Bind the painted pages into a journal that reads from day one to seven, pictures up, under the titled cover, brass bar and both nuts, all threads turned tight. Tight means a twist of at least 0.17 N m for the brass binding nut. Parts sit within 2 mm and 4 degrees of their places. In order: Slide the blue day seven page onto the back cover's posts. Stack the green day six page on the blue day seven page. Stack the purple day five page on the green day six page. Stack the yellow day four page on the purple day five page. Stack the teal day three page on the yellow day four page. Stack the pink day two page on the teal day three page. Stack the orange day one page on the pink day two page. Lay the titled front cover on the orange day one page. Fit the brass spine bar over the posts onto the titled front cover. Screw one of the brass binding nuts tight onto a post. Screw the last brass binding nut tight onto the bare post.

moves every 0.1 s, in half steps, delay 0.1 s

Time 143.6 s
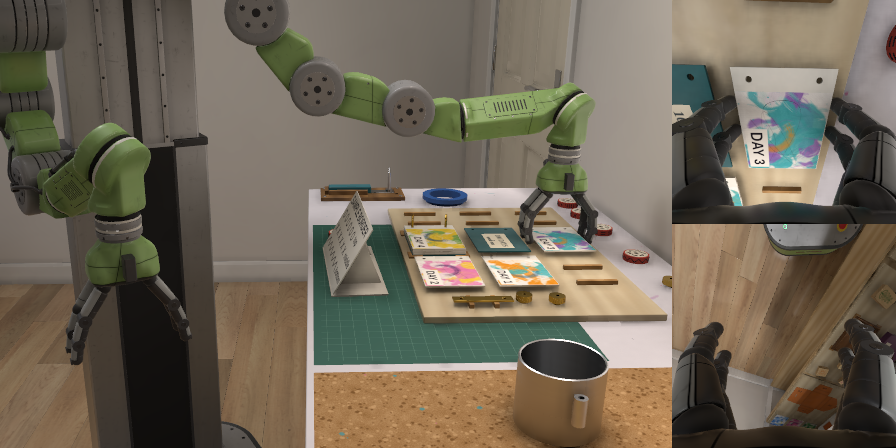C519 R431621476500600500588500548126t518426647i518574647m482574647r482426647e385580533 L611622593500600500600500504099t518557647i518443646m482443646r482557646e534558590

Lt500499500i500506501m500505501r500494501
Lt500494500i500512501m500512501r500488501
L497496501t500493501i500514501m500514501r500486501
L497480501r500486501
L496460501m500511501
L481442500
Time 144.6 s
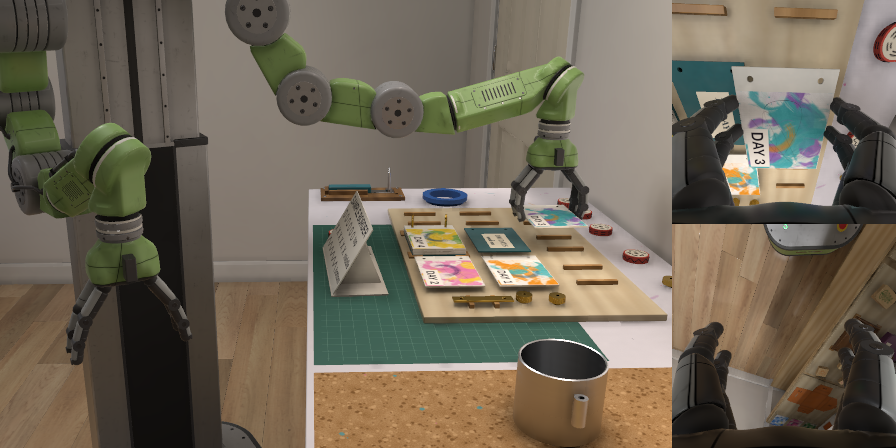C519 R431621476500600500588500548126t518426647i518574647m482574647r482426647e385580533 L600609593501600500600499504096t518556647i518445647m482445647r482556646e521563590

L389500495
L388500497
L388502497
L388500497
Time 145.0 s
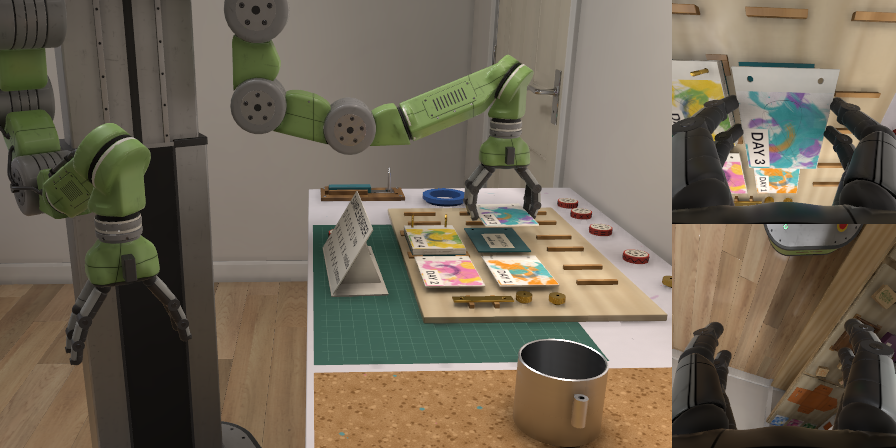C519 R431621476500600500588500548126t518426647i518574647m482574647r482426647e385580533 L577609592502600500600498504096t518556647i518445647m482445647r482556646e499568589

L390502495
L403504495
L419506498
L444508499
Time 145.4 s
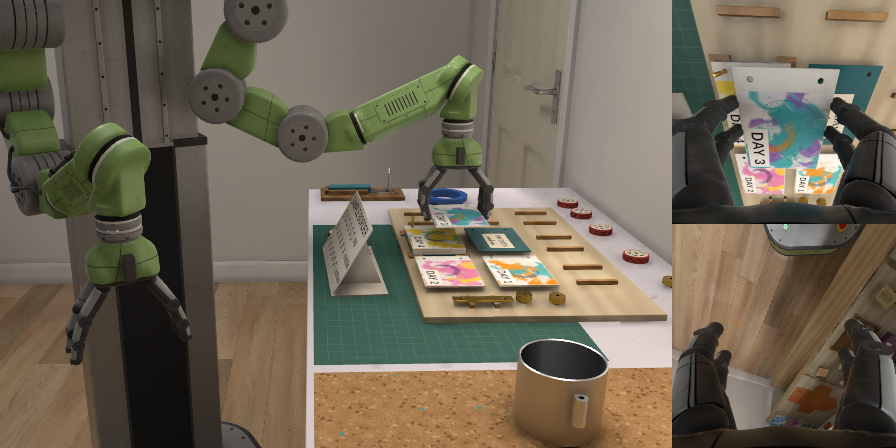C519 R431621476500600500588500548126t518426647i518574647m482574647r482426647e385580533 L557609591502600500600498504096t518556647i518445647m482445647r482556646e483570588

L466510500
L485508500
L494504500
hold
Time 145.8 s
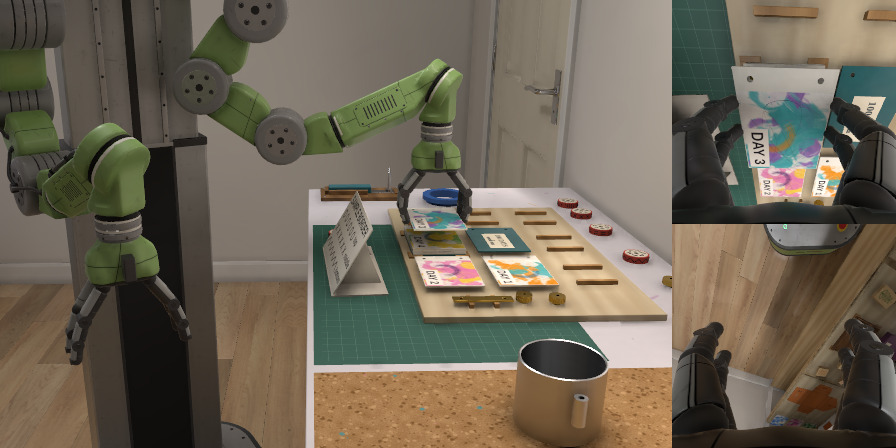C519 R431621476500600500588500548126t518426647i518574647m482574647r482426647e385580533 L549611591500600500600500504096t518556647i518445647m482445647r482556646e475571588

hold
L498504499
L498508499
L497510501
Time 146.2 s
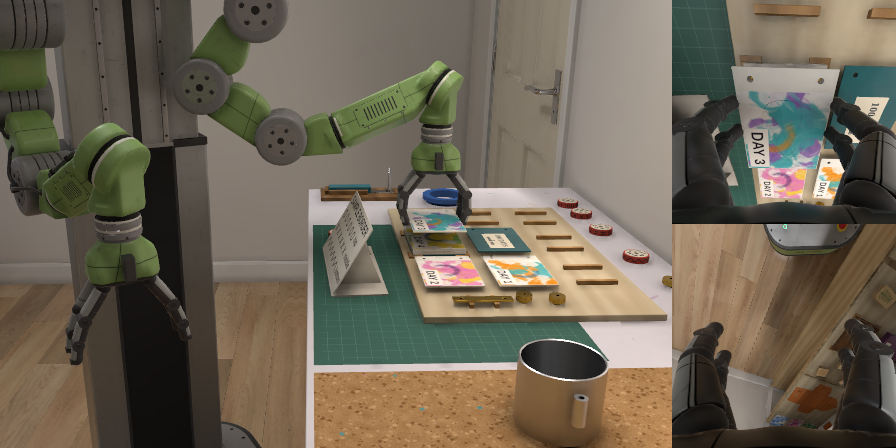C519 R431621476500600500588500548126t518426647i518574647m482574647r482426647e385580533 L549612591500600500600500504096t518556647i518445647m482445647r482556646e475572588

L497512501
L497514501
L497514501
L500514500
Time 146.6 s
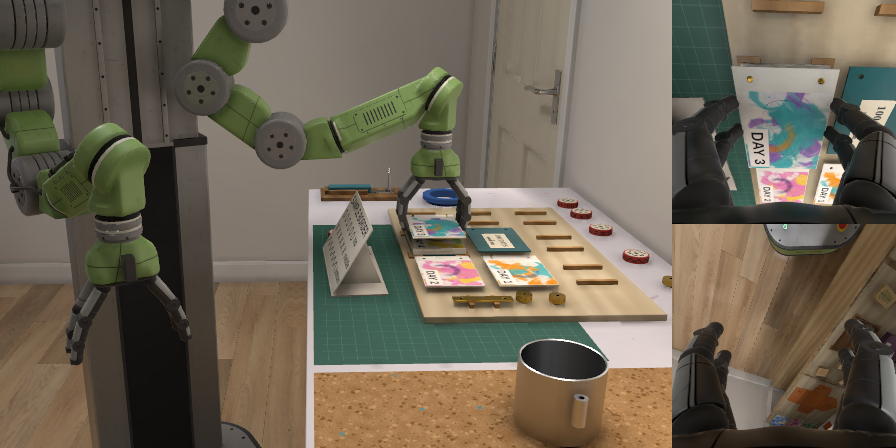C519 R431621476500600500588500548126t518426647i518574647m482574647r482426647e385580533 L549615591500600500600500504096t518556647i518445647m482445647r482556646e475573588

L500514500
hold
hold
hold
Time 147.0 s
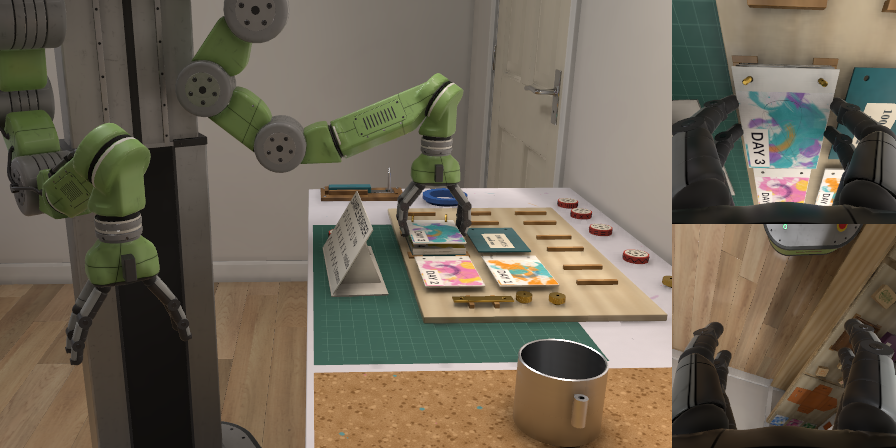C519 R431621476500600500588500548126t518426647i518574647m482574647r482426647e385580533 L549617591500600500600500504096t518556647i518445647m482445647r482556646e475575588

L497508501
L497516501
hold
hold
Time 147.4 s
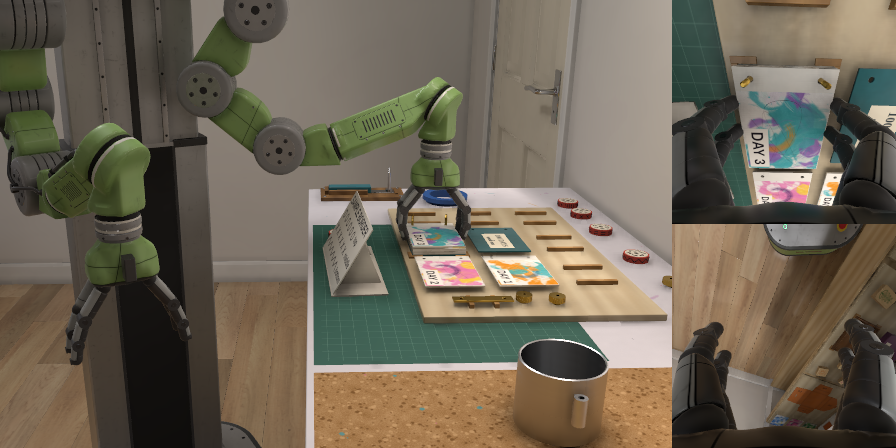C519 R431621476500600500588500548126t518426647i518574647m482574647r482426647e385580533 L549619591500600500600500504096t518556647i518445647m482445647r482556646e475576588

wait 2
Lt500497501i500506501m500506501r500493501
Lt500499500i500500501m500500501r500500501
Lt500501500i500499500m500499500r500501500
Lt500502500i500499500m500499500r500501500
Lt500502500i500498500m500498500r500502500
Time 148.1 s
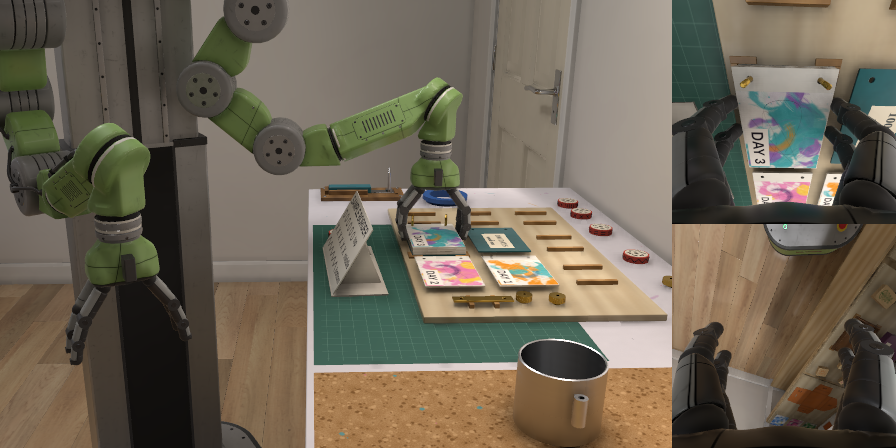C519 R431621476500600500588500548126t518426647i518574647m482574647r482426647e385580533 L549619591500600500600500504099t518558647i518443647m482443647r482558647e475576588

Lt500503500i500497500m500497500r500503500
Lt500503500i500496500m500496500r500504500
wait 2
L497500501
L497490501
L497470501
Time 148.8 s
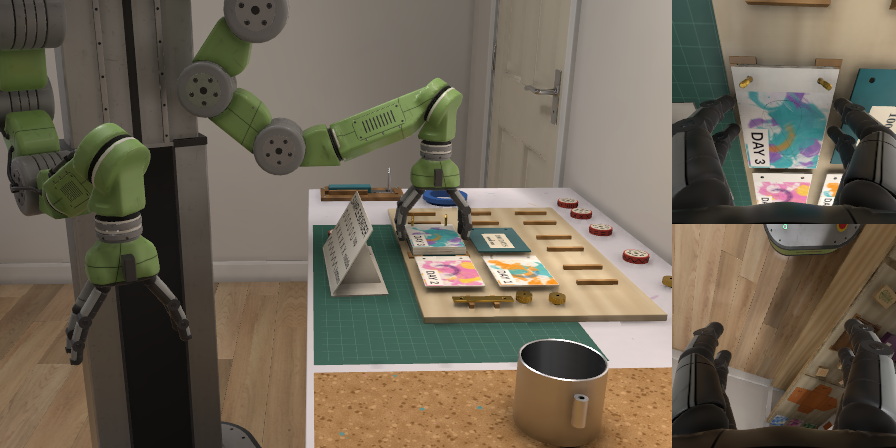C519 R431621476500600500588500548126t518426647i518574647m482574647r482426647e385580533 L549619591500600500600500504107t518562647i518439647m482439647r482562647e475576588

L503454490
L510448474
L521458452
L529480434
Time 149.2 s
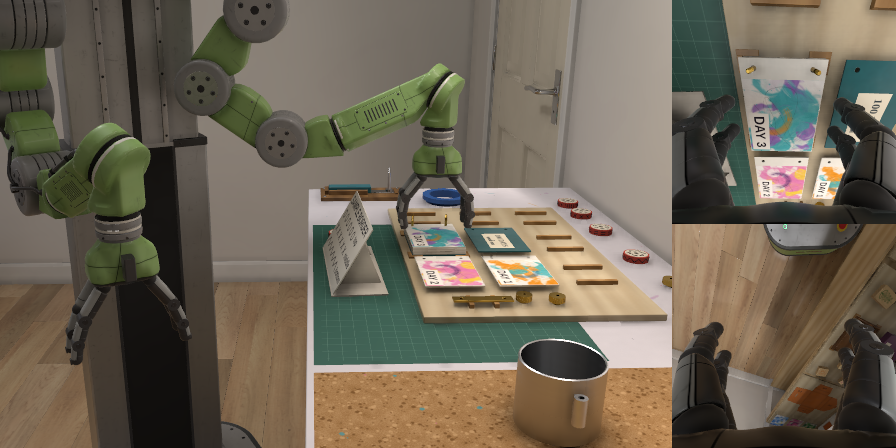C519 R431621476500600500588500548126t518426647i518574647m482574647r482426647e385580533 L550611588500600500600500504107t518562647i518439647m482439647r482562647e477572588

Re500502500 L529496419e534494485
L523502413e529494482
L509502411e519498481
L489500413e504500480
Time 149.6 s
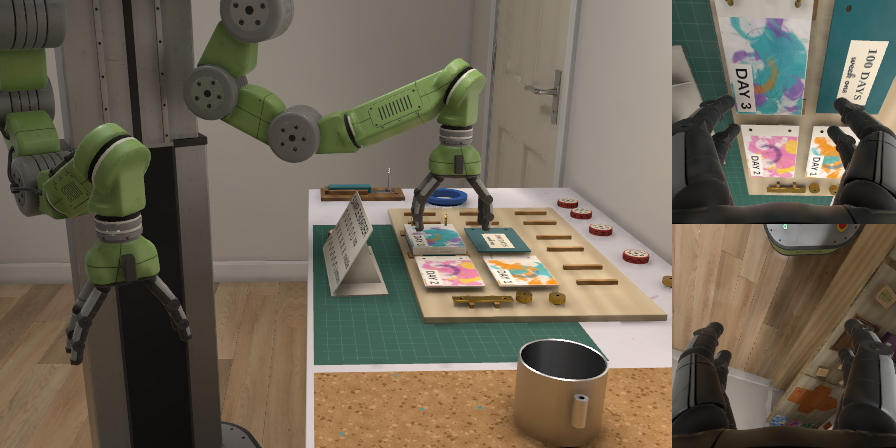C519 R431621476500600500588500548126t518426647i518574647m482574647r482426647e385581533 L556609569500600501600500504107t518562647i518439647m482439647r482562647e485569583

Re500502500 L475504419e492500485
L468510427
L471518445
L481526467
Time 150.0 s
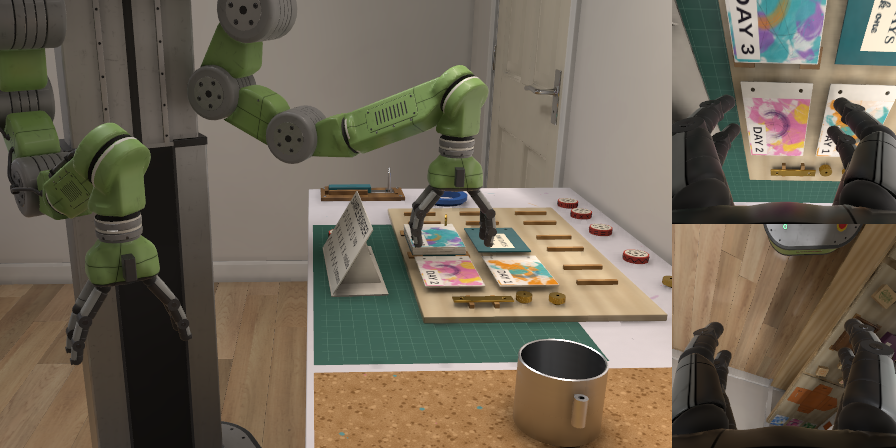C519 R431621476500600500588500548126t518426647i518574647m482574647r482426647e385581533 L551611552500600501600500504107t518562647i518439647m482439647r482562647e483570580

L490522484
L497510495
hold
hold
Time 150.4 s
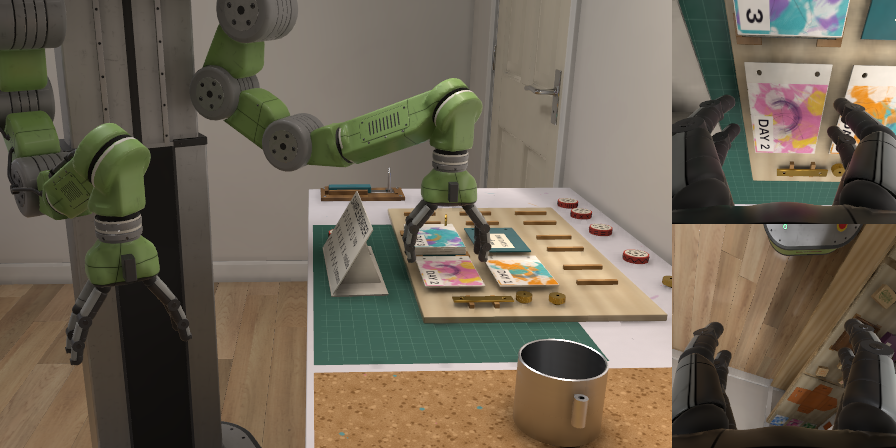C519 R431621476500600500588500548126t518426647i518574647m482574647r482426647e385581533 L550615549500600500600500504107t518562647i518439647m482439647r482562647e482573580

hold
L499516504
L503532505
L503532505
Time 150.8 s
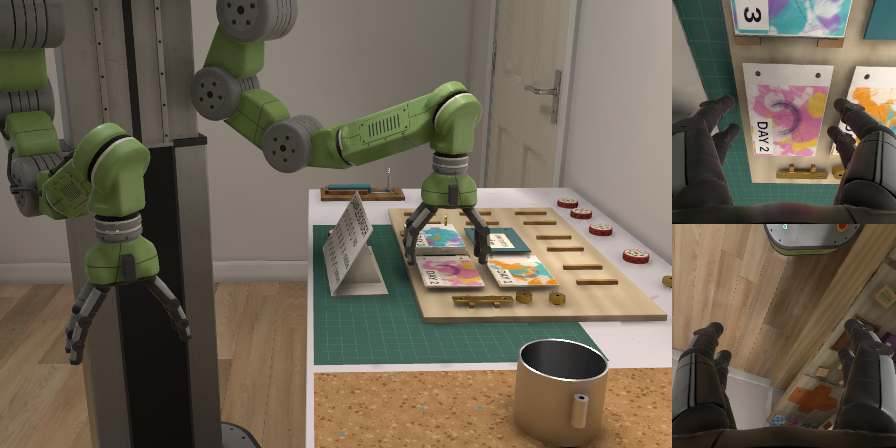C519 R431621476500600500588500548126t518426647i518574647m482574647r482426647e385581533 L550618549500600500600500504107t518562647i518439647m482439647r482562647e482574580

L501524503
L499512502
hold
hold
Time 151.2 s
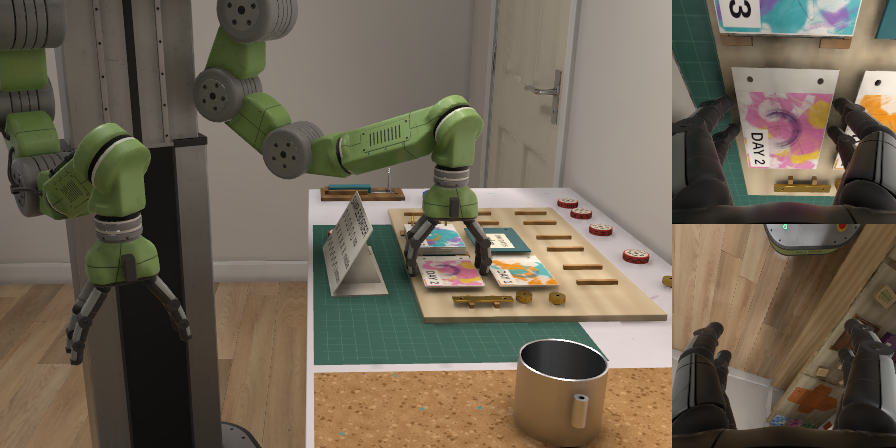C519 R431621476500600500588500548126t518426647i518574647m482574647r482426647e385581533 L551622550500600500600500504107t518562647i518439647m482439647r482562647e482576580

Lt500496500i500502500m500502500r500497500
Lt500494500i500504500m500504500r500495500
hold
Li500504500m500504500r500495500
Li500504500m500504500r500496500
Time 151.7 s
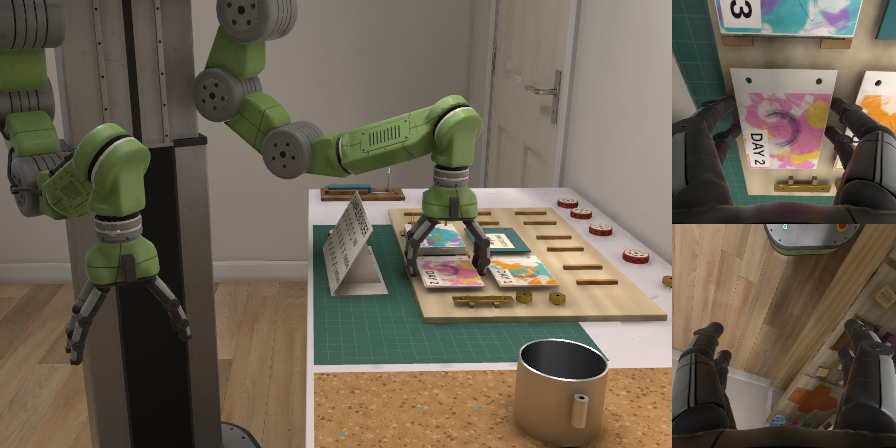C519 R431621476500600500588500548126t518426647i518574647m482574647r482426647e385581533 L551622550500600500600500504099t518556647i518442647m482441647r482558647e482576580

Lt500504500i500499500m500504500
Lt500501500i500503500m500503500r500497500
Lt500496500i500509501m500508501r500490501
Lt500491500i500514501m500513501r500486501
Lr500486501
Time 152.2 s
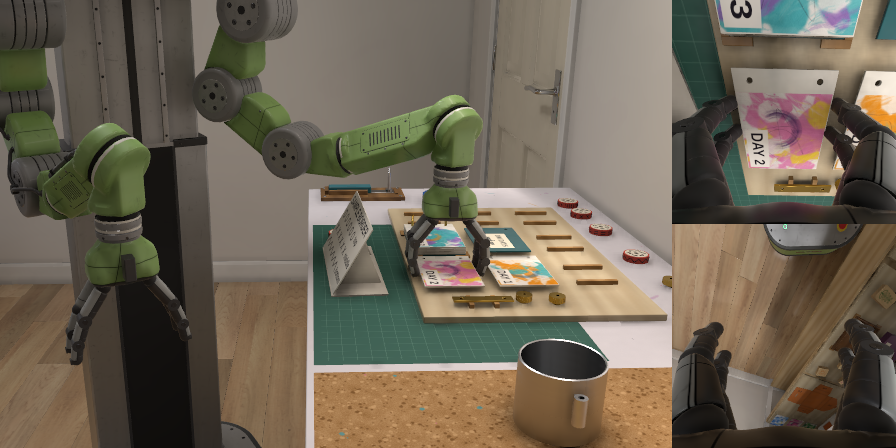C519 R431621476500600500588500548126t518426647i518574647m482574647r482426647e385581533 L551622550500600500600500504096t518556647i518444647m482444647r482555647e482576580

L497498501
L497482501t500494501i500513501
L499464502
L505446512
L511438526
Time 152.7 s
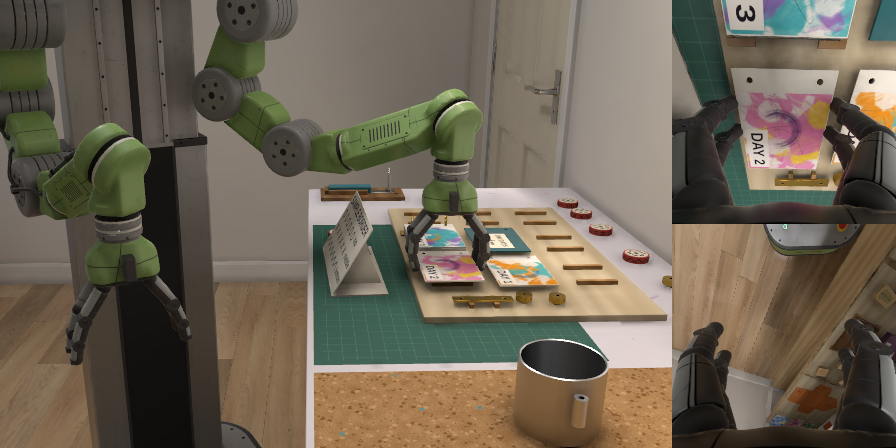C519 R431621476500600500588500548126t518426647i518574647m482574647r482426647e385581533 L551617550500600500600500504096t518556647i518444647m482444647r482555647e483573580

L521454553
L531480577
L523494593
L507498599
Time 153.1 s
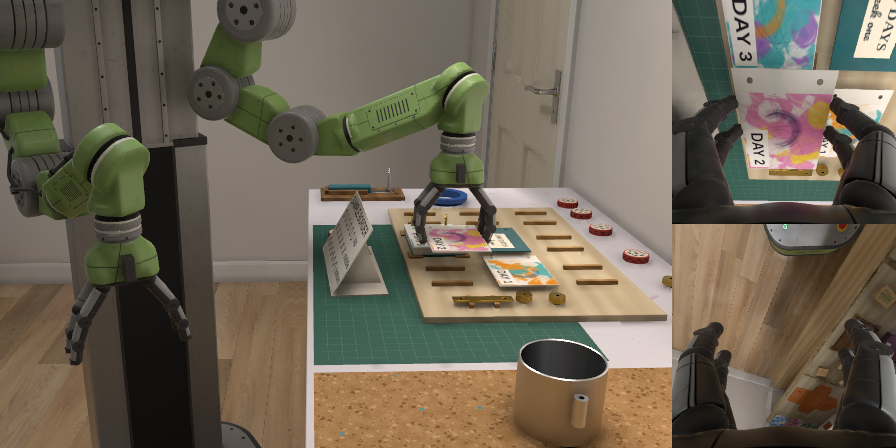C519 R431621476500600500588500548126t518426647i518574647m482574647r482426647e385581533 L555609560500600500600500504096t518556647i518444647m482444647r482555647e485569582

L487500596
L471498592
L465500579
L468504563e470510509
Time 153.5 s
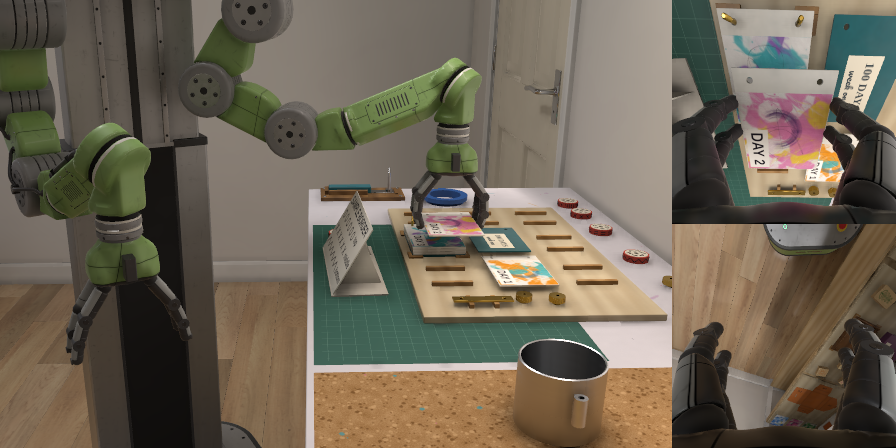C519 R431621476500600500588500548126t518426647i518574647m482574647r482426647e385581533 L553609583500600499600500504096t518556647i518444647m482444647r482555647e478568587

L478508543
L487510523
L493506510
hold
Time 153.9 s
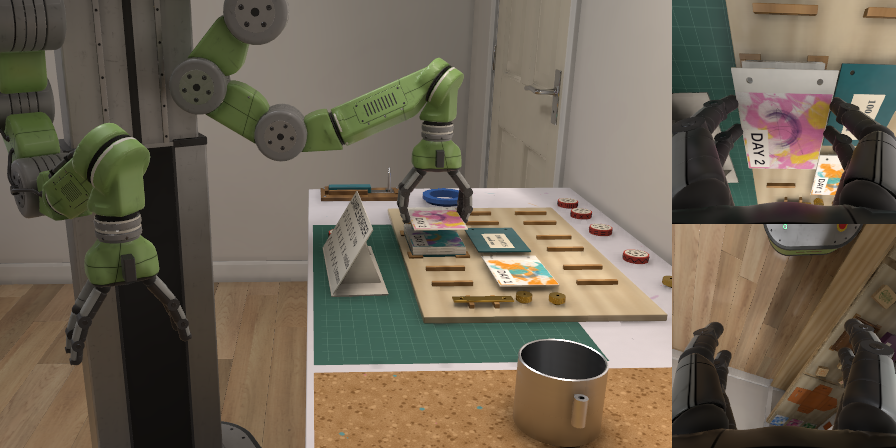C519 R431621476500600500588500548126t518426647i518574647m482574647r482426647e385581533 L549611591500600500600500504096t518556647i518444647m482444647r482555647e475570588

hold
hold
L500504500
L500510500
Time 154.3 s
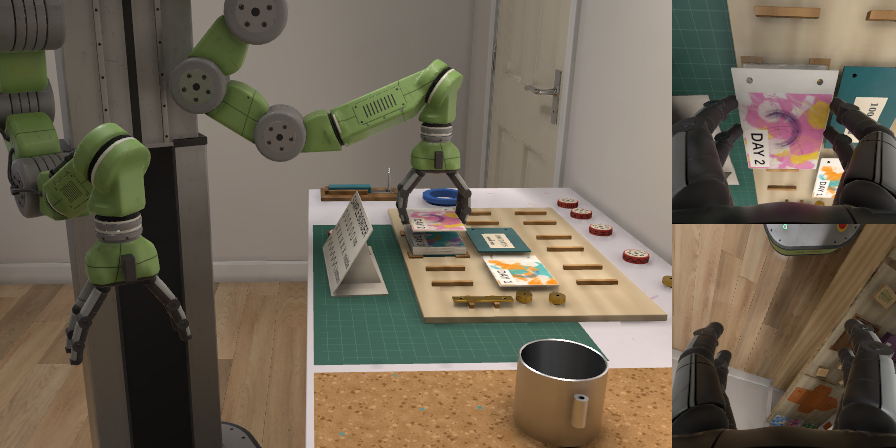C519 R431621476500600500588500548126t518426647i518574647m482574647r482426647e385581533 L549611591500600500600500504096t518556647i518444647m482444647r482555647e475570588

L499512502
L499512502
L497512501
L497514501
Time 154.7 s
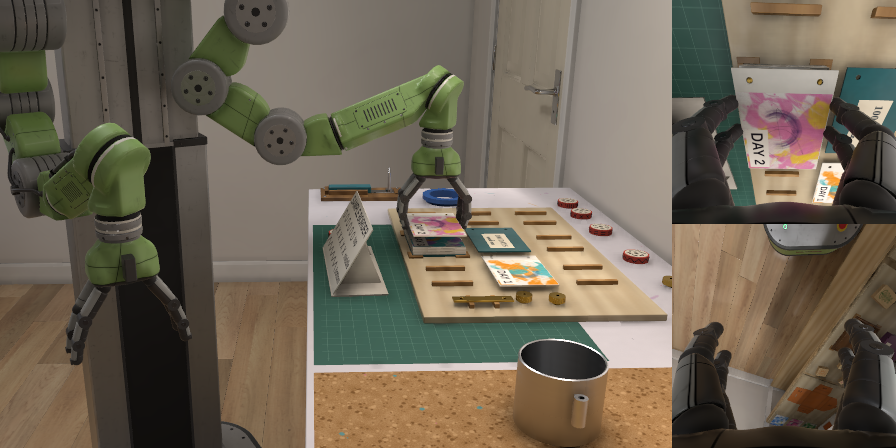C519 R431621476500600500588500548126t518426647i518574647m482574647r482426647e385581533 L549614591500600500600500504096t518556647i518444647m482444647r482555647e475572588

L497514501
L500512500
L498508499
hold
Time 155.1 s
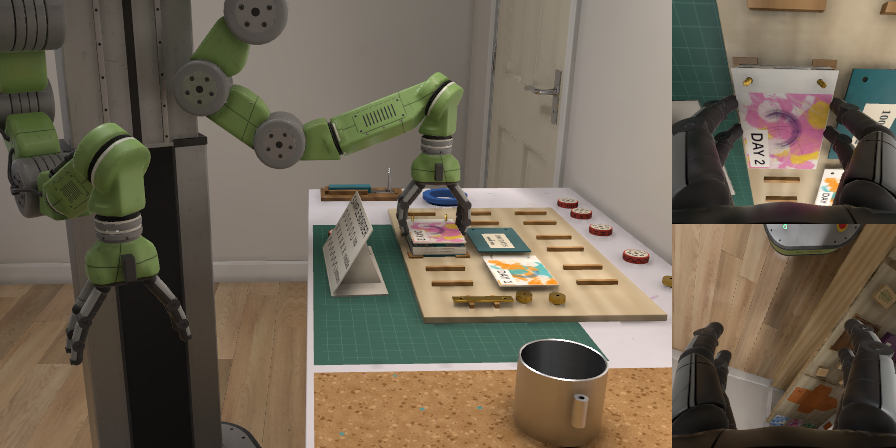C519 R431621476500600500588500548126t518426647i518574647m482574647r482426647e385581533 L549617591500600500600500504096t518556647i518444647m482444647r482555647e475573588

hold
hold
L499504502
L499510502
hold
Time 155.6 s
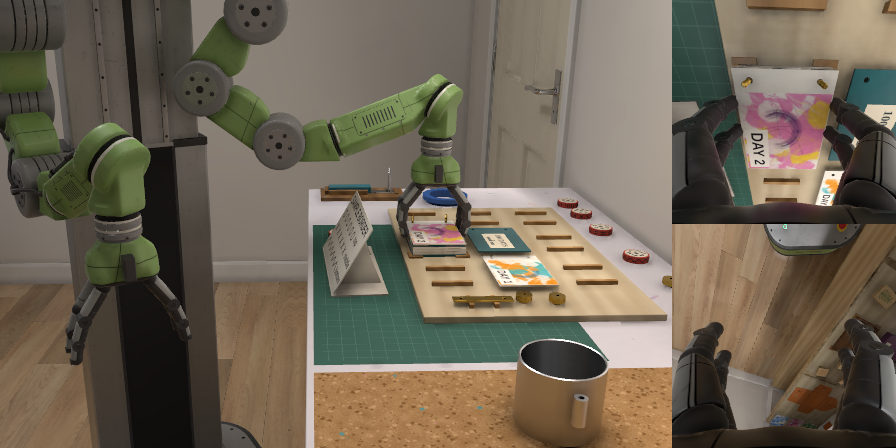C519 R431621476500600500588500548126t518426647i518574647m482574647r482426647e385581533 L549618591500600500600500504096t518556647i518444647m482444647r482555647e475574588

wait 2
L497502501t500495500i500509501m500509501r500490501
Lt500498500i500503500m500503500r500497500
Lt500501500i500499500m500499500r500501500
Re497488503 Lt500501500i500499500m500499500r500501500e500504500
Lt500502500i500498500m500498500r500502500
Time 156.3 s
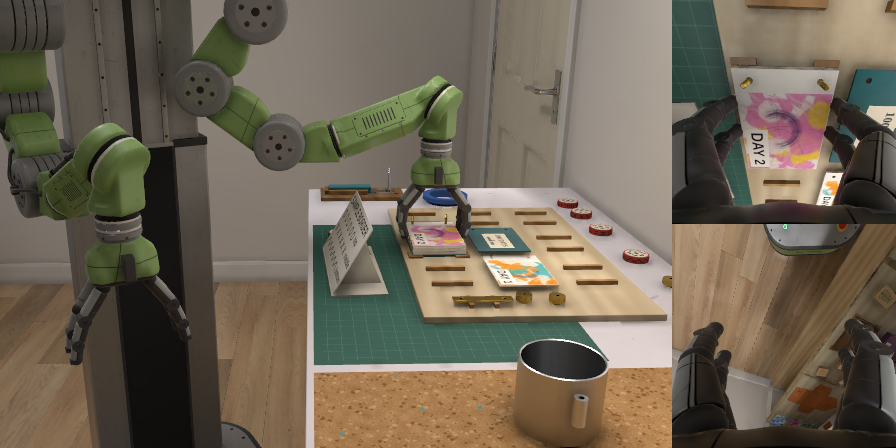C519 R431621476500600500588500548126t518426647i518574647m482574647r482426647e385580533 L549619591500600500600500504098t518557647i518443647m482443647r482557646e474575588

Lt500502500i500498500m500498500r500502500
Lt500504500i500496500m500496500r500504500
Li500497500
hold
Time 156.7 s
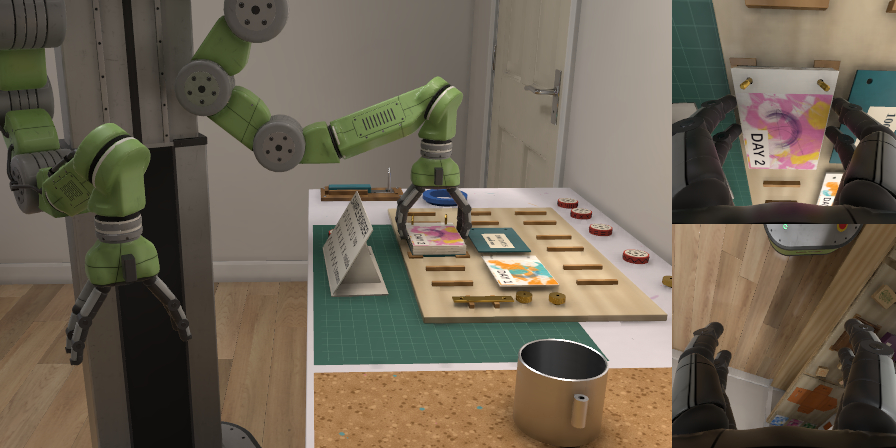C519 R431621476500600500588500548126t518426647i518574647m482574647r482426647e385580533 L549619591500600500600500504105t518560647i518440647m482440647r482560646e474575588

hold
L498494499
L498476499
L501458498
L517454480
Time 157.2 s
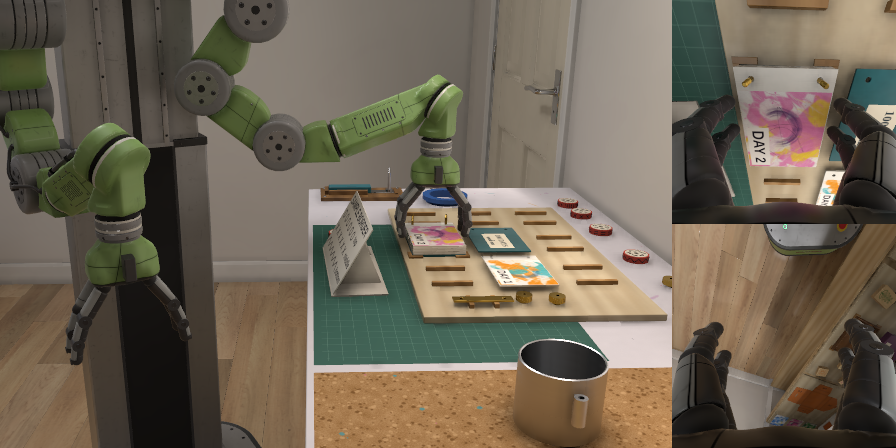C519 R431621476500600500588500548126t518426647i518574647m482574647r482426647e385580533 L549617591500600500600500504107t518562647i518439647m482439647r482561646e475574588

L535460456500498500500
L551476436
L559492426
L562500421
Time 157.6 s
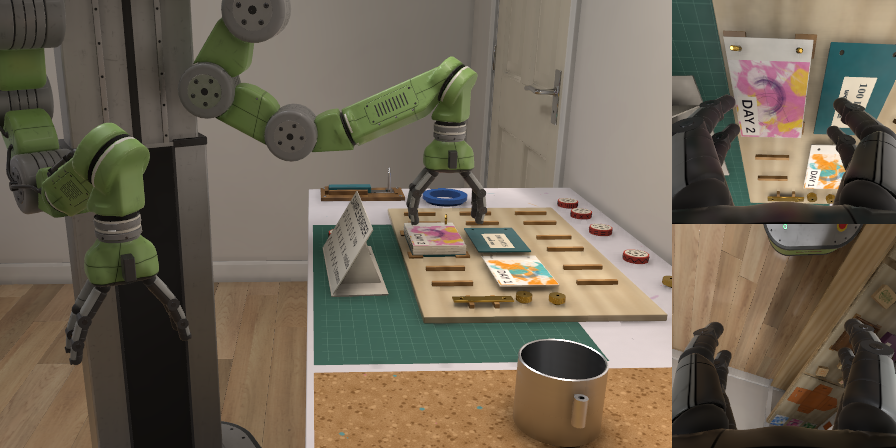C519 R431621476500600500588500548126t518426647i518574647m482574647r482426647e385580533 L556609582500600500600500505107t518562647i518439647m482439647r482561646e483569587

L562502421
L562500421
L560500422
L556506427
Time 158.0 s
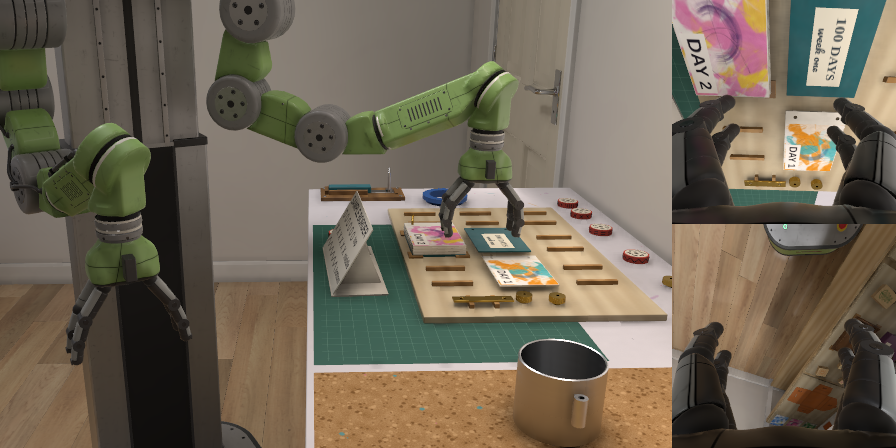C519 R431621476500600500588500548126t518426647i518574647m482574647r482426647e385580534 L571609563499600501600501505107t518562647i518439647m482439647r482561646e502568579

L549512436
L535520454
L520524475497498497500
L507518490
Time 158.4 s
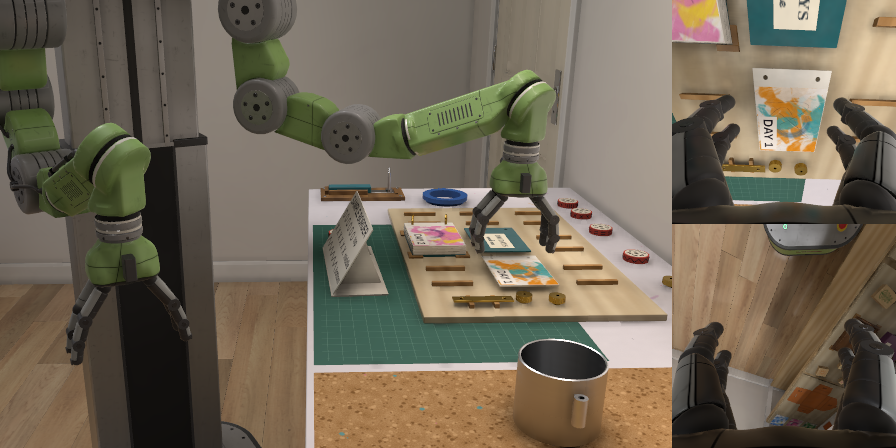C519 R431621476500600500588500548126t518426647i518574647m482574647r482426647e385580534 L580612551499600501600501505107t518562647i518439647m482439647r482561646e509567574

hold
hold
hold
L498516506501502498500
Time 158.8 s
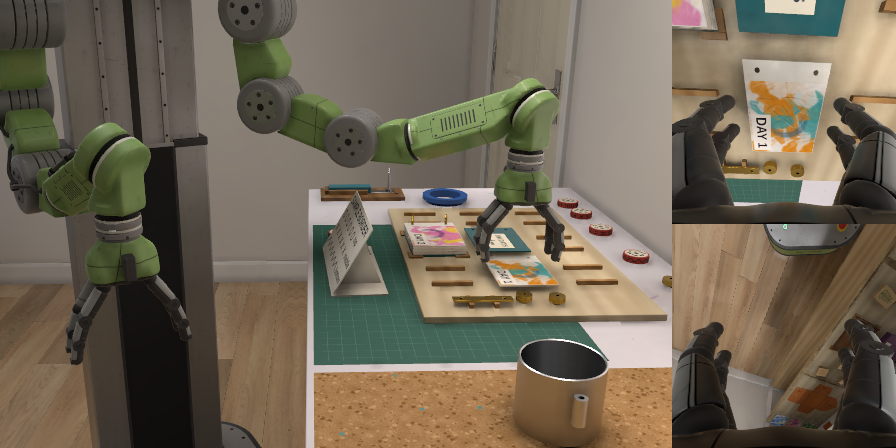C519 R431621476500600500588500548126t518426647i518574647m482574647r482426647e385580534 L581615550500600500600500506107t518562647i518439647m482439647r482561646e510569573

L498532508501504498500
L496534505
L497524503
L497512501
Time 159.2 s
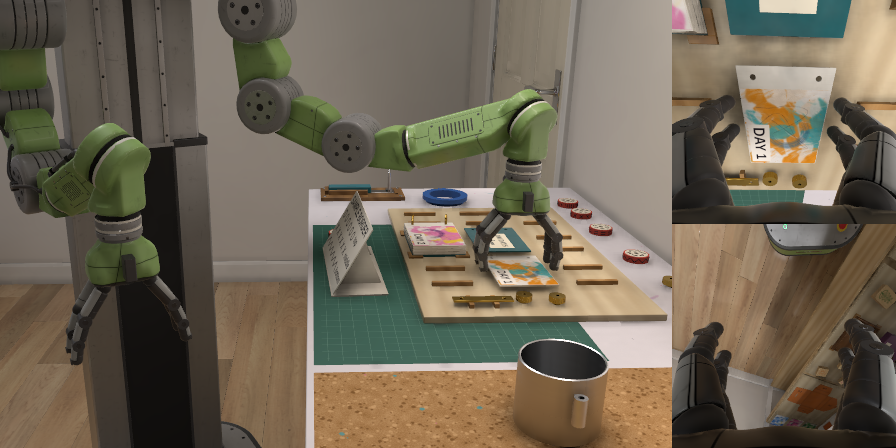C519 R431621476500600500588500548126t518426647i518574647m482574647r482426647e385580534 L582621551500600500600500504107t518562647i518439647m482439647r482561646e509572574

L497504501500500500500
hold
hold
Lt500496500i500503500m500503500r500497500
